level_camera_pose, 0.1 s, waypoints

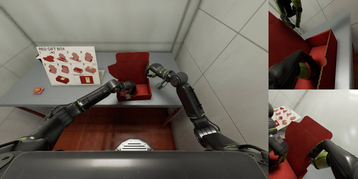R 97 437 453, -32 84 44, -48 -54 69, 2, tips 15 38 124, 24 54 125, 7 57 126, -9 40 62, -21 39 57. L -13 585 409, 11 99 12, -71 17 -68, 4, tips 15 -37 124, 24 -56 126, 6 -56 125, -10 -40 66, -22 -39 59. Base. Head 0 54. Camera 1405, 0 81 59, 100 0 0
R524609363468584544452446569002t500500500i500500500m500500500r500500500l500500500 L497646352511599512429517432004t500500500i500500500m500500500r500500500l500500500 B500500500 E500500

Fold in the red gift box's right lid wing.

R524609363468584544452446569003i500502501r500500502l500500501 L497647352512599512429517432006t501503501i500499500r500500499
